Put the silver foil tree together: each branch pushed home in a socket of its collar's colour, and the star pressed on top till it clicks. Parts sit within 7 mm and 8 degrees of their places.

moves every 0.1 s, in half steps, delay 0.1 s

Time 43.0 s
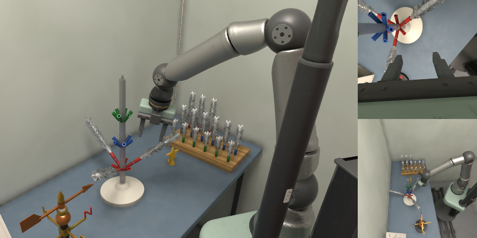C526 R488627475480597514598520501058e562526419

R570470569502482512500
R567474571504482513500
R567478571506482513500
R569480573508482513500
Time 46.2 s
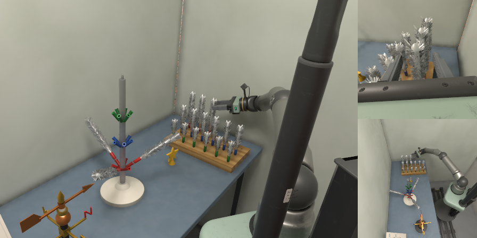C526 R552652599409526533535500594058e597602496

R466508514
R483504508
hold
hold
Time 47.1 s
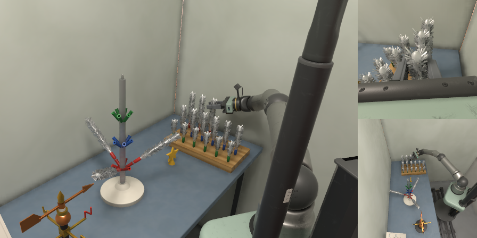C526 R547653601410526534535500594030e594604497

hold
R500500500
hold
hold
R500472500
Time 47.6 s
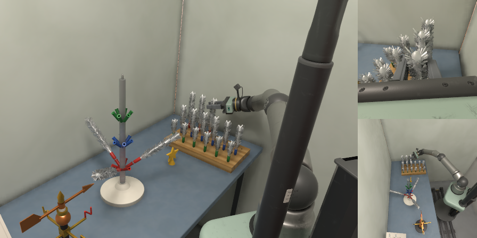C526 R547653601410526534535500594030e594604497

R500438500
R498404498e492436487
R495386495
R487372490
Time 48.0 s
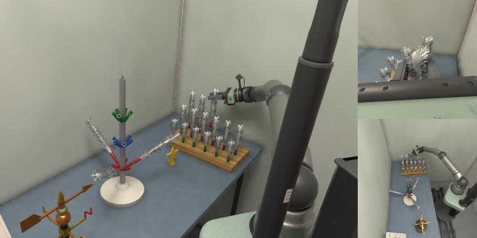C526 R546630600410526534535500594030e593591494

R482370484
R473372476
R466374469504498499500
R458378464508496499500
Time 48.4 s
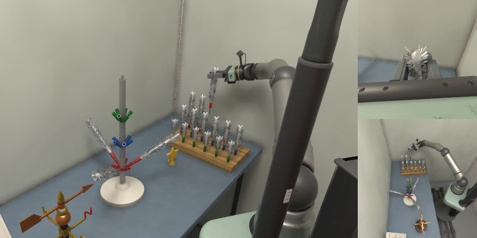C526 R541605595410526534535498594030e590572487

R451384459508496499500
R444390452510496497500e468424450
R436394447513496496500
R431402443513494494500
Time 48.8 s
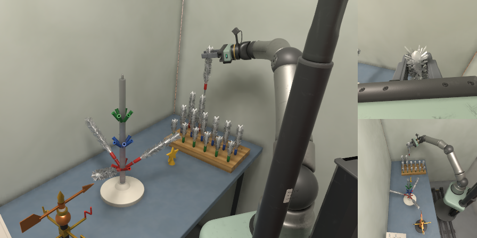C526 R528580585409525533532490594030e584556476

R427410440511494493500
R422416435511494493500
R416422433511494491500
R412430430511494491500
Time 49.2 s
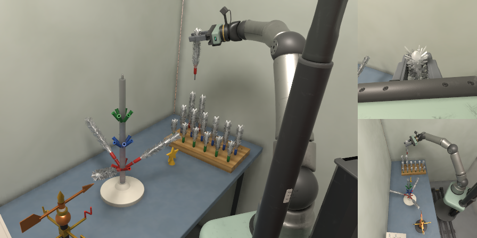C526 R508559569409528532526479594030e577543463

R408436428509494491500
R405446425507496489500
R403452425507496489500
R399462422507494489500
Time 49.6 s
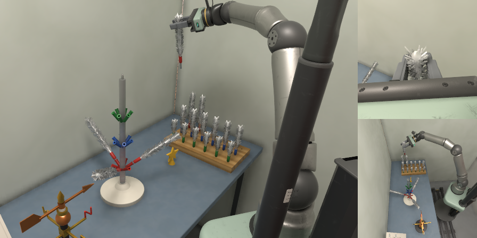C526 R489549555410532530521472594030e570536451

R399472422506494487500
R397482422504496486500
R395490422504496486500
R395500420504496484500
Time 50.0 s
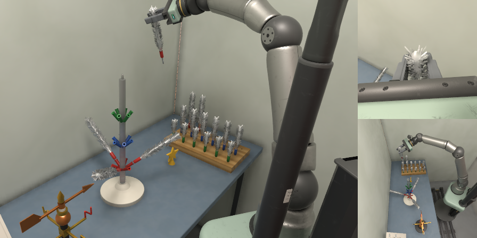C526 R466544537413540528515467593030e562533443

R395512420504496484500
R397526420502496484500
R399538422500496482500
R403548425501496480500
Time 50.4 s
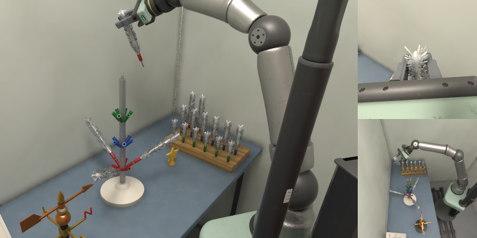C526 R440551518419553526506463593030e552534439

R407558425501498480500
R412568428499498480500e434520481
R416576431499496480500
R422586433499498478500
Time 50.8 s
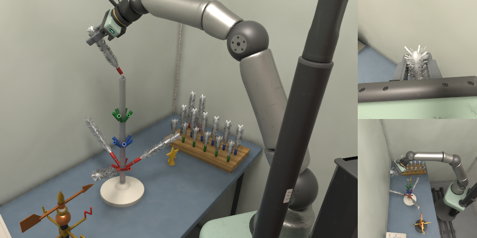C526 R421567502428565524498464593030e538539436

R430594436497498477500
R436600437497498477500
R443604440495498475500
R449608441495498473500
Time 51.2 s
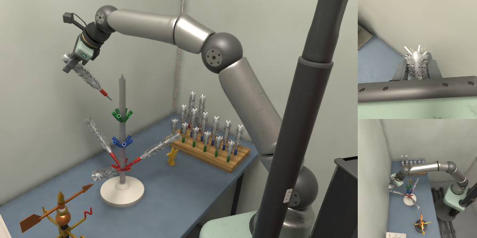C526 R407589489441578520490468594030e523547433

R453612445495498473500
R458616448495500475500
R464620449495500475500
R472622450495500479500
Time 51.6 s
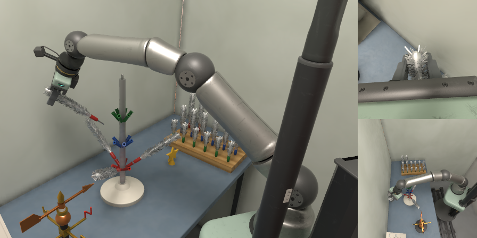C526 R398616477457589517484474595030e507561431

R479622457496500481500
R492616465498500488500
R504608472497500492500e482522484
R522582487
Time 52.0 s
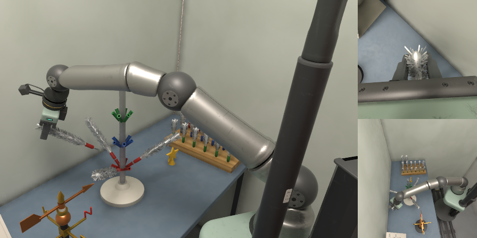C526 R397641470466593515482478596030e500570428

R534560502
R537536511
R531524510
R517510506
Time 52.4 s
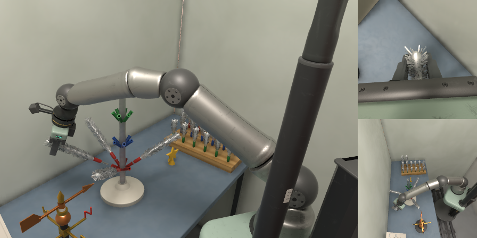C526 R404648472465593515482478596030e503566428

hold
R500500498
R500500498
hold
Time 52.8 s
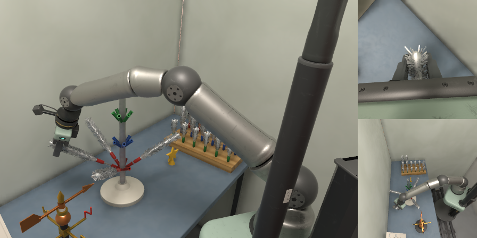C526 R404649471465593515482478596030e503565429

R502500502
R506500503
R510502503
R514508504
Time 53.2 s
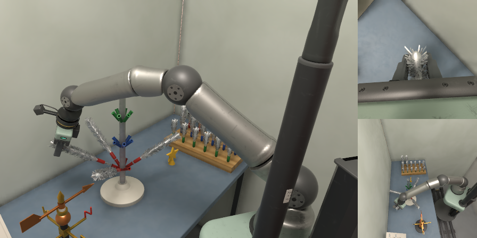C526 R406649472465593515482478596030e504565429

R517512506
R519514507
R521514507
R519512507
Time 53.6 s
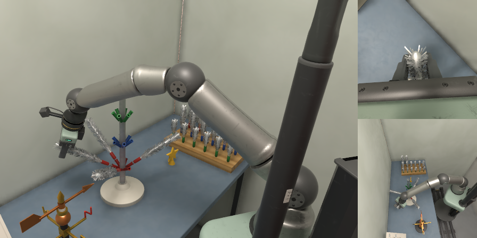C526 R410652474465593515482478596030e506563430

R512506504
hold
R502504502500500498500
hold
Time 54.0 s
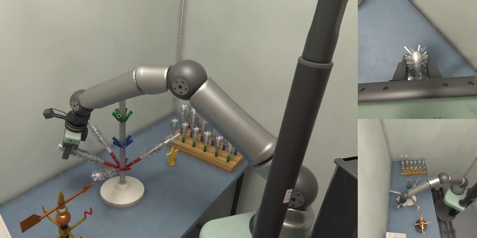C526 R411652474465593515482478596030e507562430

hold
R504502502500500500528
hold
hold
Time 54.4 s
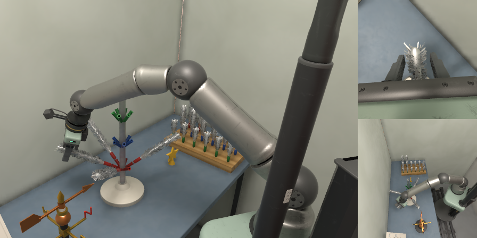C526 R411653474465593515482478596058e507562430

hold
hold
hold
R506478497
R519456490
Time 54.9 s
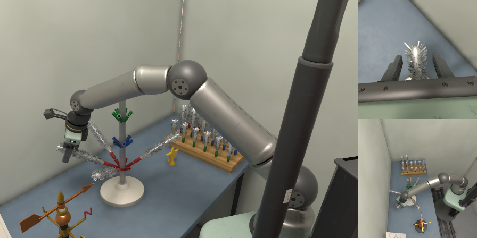C526 R412649473465593515482478596058e507561430

R543450479
R564456472
R581460466
R593464464
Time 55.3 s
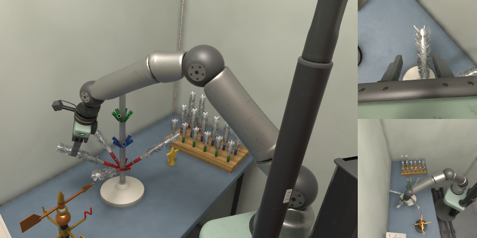C526 R425641468465593515482478596058e519547425

R597468464
R599468468
R602468475499502496500
R605470481499504494500
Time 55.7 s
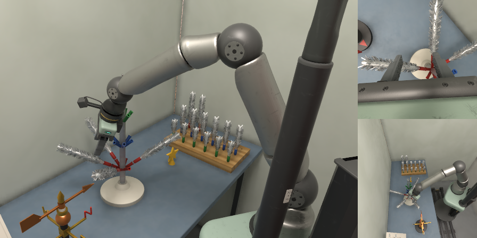C526 R447633461466593515482478596058e538534418

R606474491499506494500
R607476502499508494500
R607478518499510494500
R605480532499510494500
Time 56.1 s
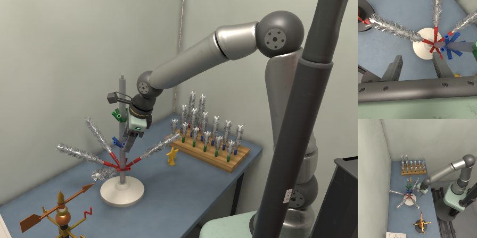C526 R471628461470594517487479597058e556526414

R597486547501512496500
R589492562501512496500
R581498575498512498500
R572502582500512500500
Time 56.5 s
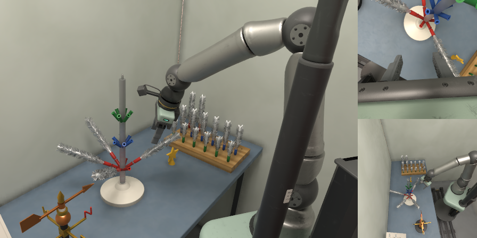C526 R491626473473595519495479598058e566524413

R565506589499512504500
R559508592499512504500
R552510595501512506500
R548510597501512508500e475508535
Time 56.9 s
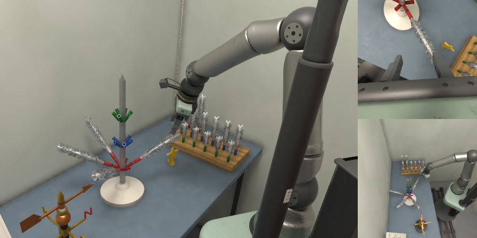C526 R504627493471594521505480598058e565525418

R547512601501514510500
R544514598501514510500
R544514598502512512500
R540514600502512514500
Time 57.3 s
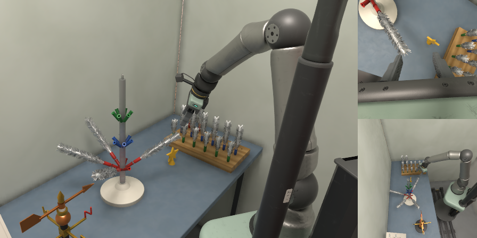C526 R514630516466591524516480597058e560528429

R540516600502514516500
R540516600504514519500
R540514598503512521500
R538514598503512523500e509536574
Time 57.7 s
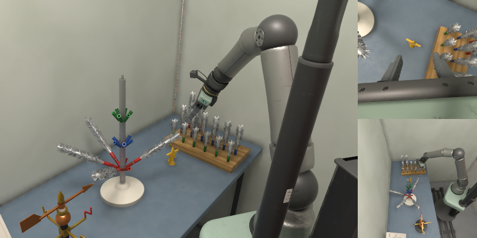C526 R523634538456585529528482594058e560534445

R538516600503514523500
R536516597503514525500
R538514596503514527500
R538514596505514527500
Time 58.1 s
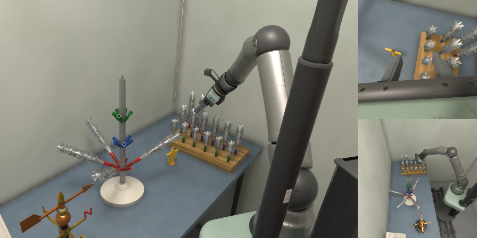C526 R533638562444574537542487590058e565544462

R534514595505514527500
R534516593504514529500
R534518593504514529500
R534520595505512527500
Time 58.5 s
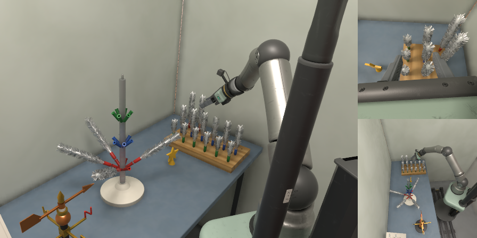C526 R541641581435562545552493585058e573558477

R528524596503510523500
R520528593504508519500
R499532583502506512500e504592551
R479536568501504506500
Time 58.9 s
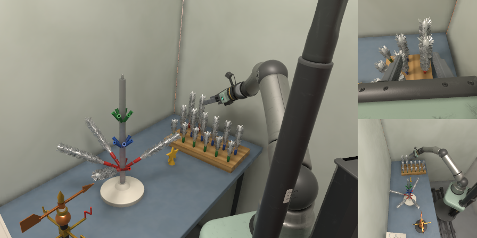C526 R546647601430551550558499582058e579578490

R462534547
R459530533
R460522525
R469520518
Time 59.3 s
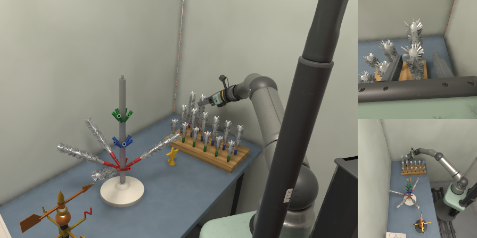C526 R537654610430551550558499582058e575592496

R485510510
R494502503500500502500
hold
hold
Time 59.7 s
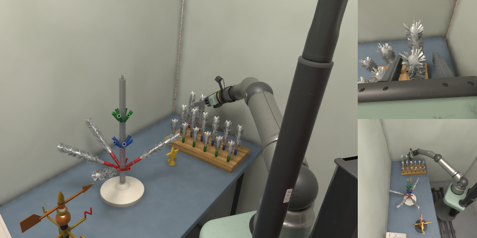C526 R536655611430550550558500581058e574595496

R500498500500500500470
hold
hold
hold
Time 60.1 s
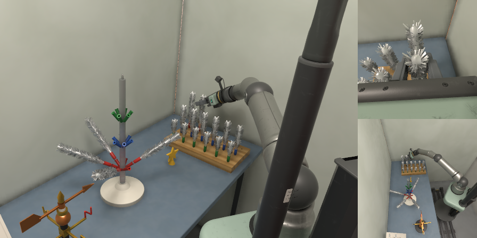C526 R536655611430550550558500581031e574595496

hold
R500500500500500500495
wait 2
R500470500
R502438496500500498500
R509410479503498494500
R515402460506494489500
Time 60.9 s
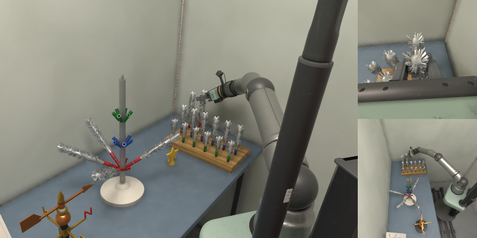C526 R537640608430551550557497582031e574585493

R518408438509486479500
R519426428512478471500e485402444
R517442430515474466500
R514454435517472464500
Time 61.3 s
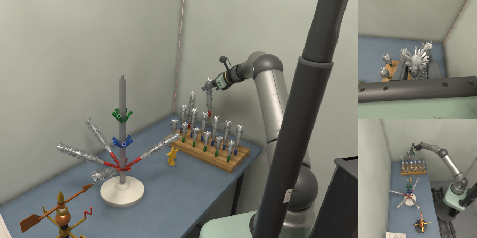C526 R540626595435560546544480588031e572563482

R510462437517472466500
R508466437515472466500
R506466436515470466500
R506468434515470466500
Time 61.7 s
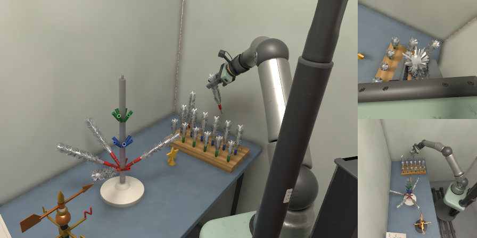C526 R542617581442571541516461591031e569550470

R505472432515470466500
R501474432514468468500
R501476432512468467500
R499478429512466469500
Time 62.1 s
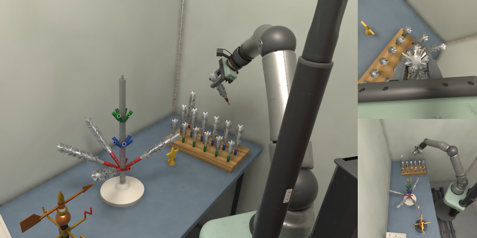C526 R543611565452580537484451586031e567540457

R493480427512466469500
R494482425512466469500e490466436
R492484424510464471500
R490488424510464471500
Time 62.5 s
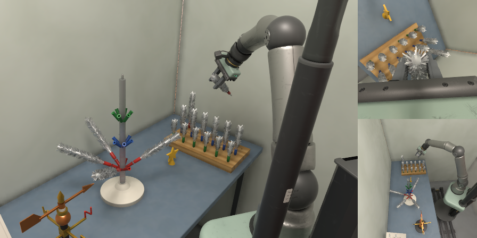C526 R541607549462586533452451572031e566532442

R490490424510464471500
R486492424508464473500
R484496423506464472500
R484500423506464472500
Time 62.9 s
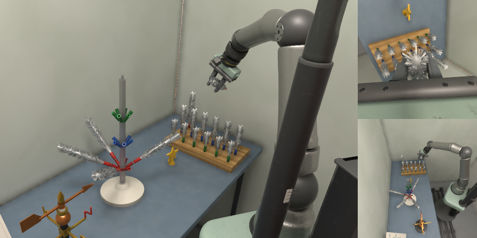C526 R538605529474592529421462549031e569527428

R482502423506462472500
R480504423505462474500
R478506423503462474500
R477508424503462474500
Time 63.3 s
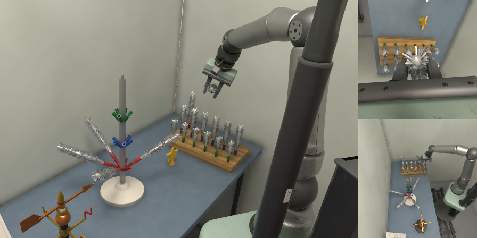C526 R533606512484595527405478521031e573524417

R477512426501462474500
R477516426501462476500
R475518426501462476500
R475520426501460476500
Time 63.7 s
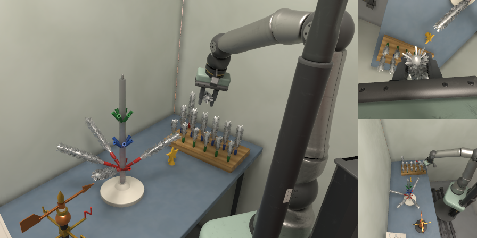C526 R529609498494597525400495495031e576523410

R475522428499460476500
R477524430499462476500
R474528432499462474500
R474530432499462476500
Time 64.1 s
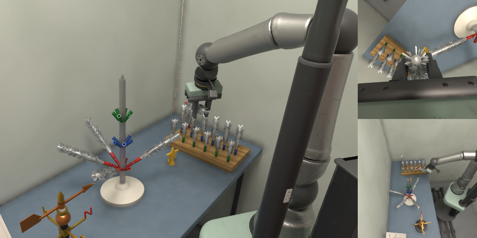C526 R522616480506597525409516462031e577523407

R474532434499462476500
R476532436497460475500
R476536438497460475500
R475540440499462476500
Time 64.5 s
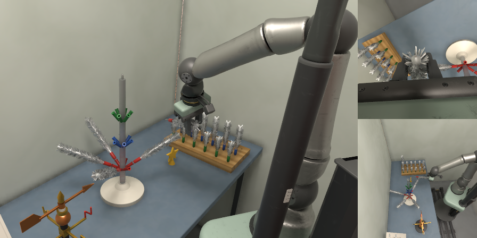C526 R517622468515595527426529439031e574523407

R473546440499462476500
R471552442497462475500
R467562445497466479500
R462570453498472484500
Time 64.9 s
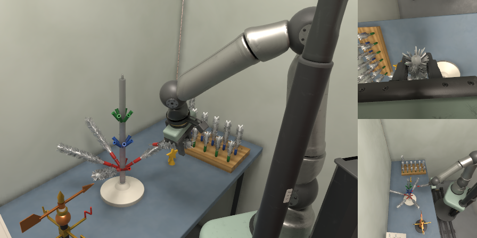C526 R511634455524592532452540422031e563525412

R459568477500480488500
R460558501501488494500
R466540514
R474524517500498500500
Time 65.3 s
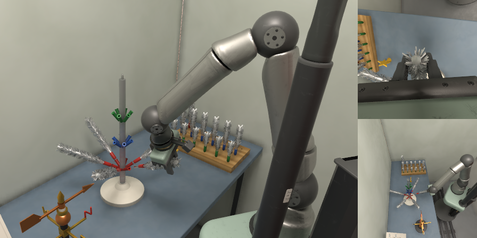C526 R501647454527590534463542417031e548529418

R487512510
hold
hold
hold
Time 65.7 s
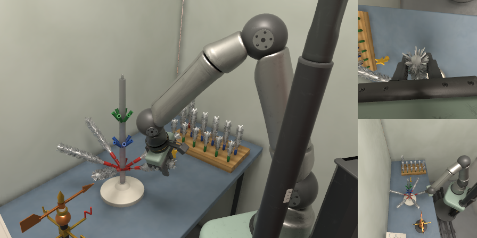C526 R500648455527590534464542417031e546530420

R496500503
R492502503
R489506507
R489508509
